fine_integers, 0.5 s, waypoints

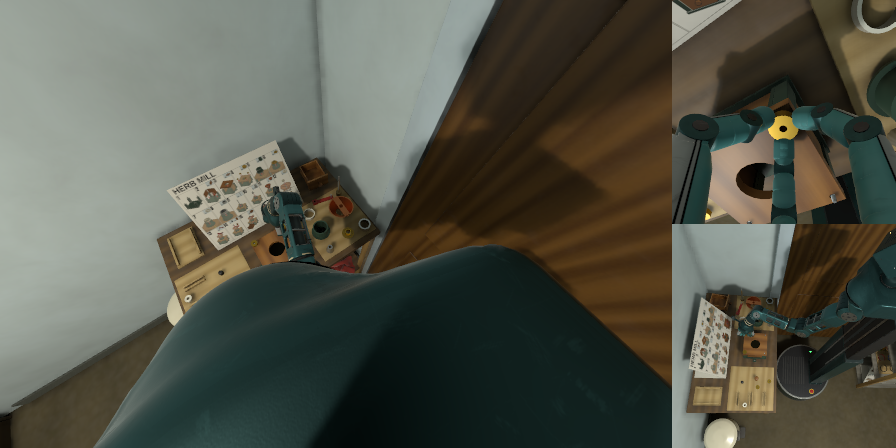R 525 -72 909, 4 -1 -100, -85 -53 -3, 18, tips 0 -18 151, 14 8 151, -15 9 151. Base. Camera 84 -34 1702, 38 -25 -89, -55 -84 0
52476,-7229,90931,-27392,15134,-528,1763,0,-1763,15105,1443,833,15119,-1477,853,15128,0,0,0

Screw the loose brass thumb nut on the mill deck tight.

52451,-7315,91123,-22577,21391,-765,284,0,461,13834,-1278,-679,13105,1423,-790,12991,-3,-1,0
